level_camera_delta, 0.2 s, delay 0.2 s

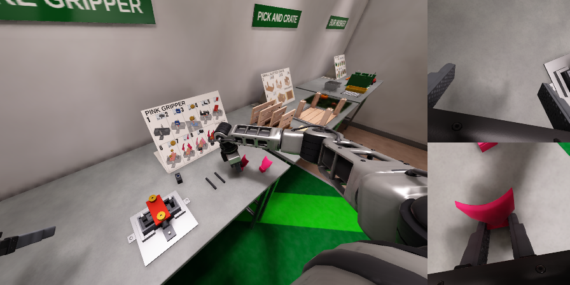R 111 486 445, 36 93 5, 15 -1 -99, 25. L -426 349 121, -6 81 58, 100 0 9, 110. Base. Camera 524, 0 61 79, 100 0 0

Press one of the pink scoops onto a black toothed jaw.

R477475491489469505475 L500500500 B500500500
